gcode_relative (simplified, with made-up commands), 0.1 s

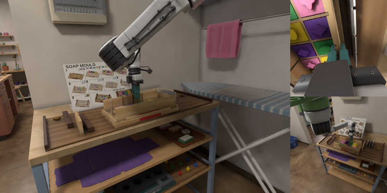R 837 -10 921, -1 0 -100, 100 0 -1, 12. Base. Camera 25 407 1162, 83 -49 -26, -51 -86 -5

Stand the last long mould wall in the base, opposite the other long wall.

G91 G1 X0.0 Y0.0 Z0.0 A0.0 B0.0 C0.0 S22.5
